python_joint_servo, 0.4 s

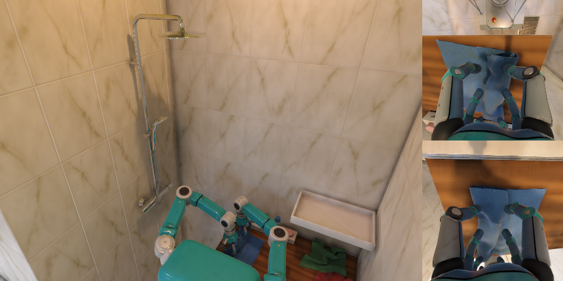R joints 98 13 -69 63 -92 100 24, 493 23 67, 0 -11 -99, -71 -70 8, 55, tips 0 -34 123, 34 0 123, 0 34 123, -34 0 123. L joints 103 40 -81 118 -81 72 -127, 346 30 65, 1 -14 -99, -70 71 -11, 55, tips 0 34 123, 34 0 123, 0 -34 123, -34 0 123. Torso joints 330. Base. Camera -615 -357 1357, 77 42 -49, 47 -88 0
right.servo_j([1.716, 0.229, -1.211, 1.101, -1.602, 1.744, 0.425])
right.gripper.move(0.055)
right.move_thumb(0.000, -0.034, 0.123)
right.move_index(0.034, 0.000, 0.123)
right.move_middle(0.000, 0.034, 0.123)
right.move_ring(-0.034, 0.000, 0.123)
left.servo_j([1.799, 0.705, -1.419, 2.061, -1.411, 1.250, -2.225])
left.gripper.move(0.055)
left.move_thumb(0.000, 0.034, 0.123)
left.move_index(0.034, 0.000, 0.123)
left.move_middle(0.000, -0.034, 0.123)
left.move_ring(-0.034, 0.000, 0.123)
torso.move(0.330)
base.move(0.000, 0.000, 0.000)

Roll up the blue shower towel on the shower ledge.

right.servo_j([1.725, 0.214, -1.217, 1.081, -1.602, 1.755, 0.420])
right.gripper.move(0.056)
right.move_thumb(0.000, -0.035, 0.123)
right.move_index(0.035, 0.000, 0.123)
right.move_ring(-0.035, 0.000, 0.123)
left.servo_j([1.797, 0.715, -1.417, 2.066, -1.408, 1.252, -2.231])
left.move_thumb(0.000, 0.035, 0.123)
left.move_index(0.035, 0.000, 0.123)
left.move_middle(0.000, -0.035, 0.123)
left.move_ring(-0.035, 0.000, 0.123)
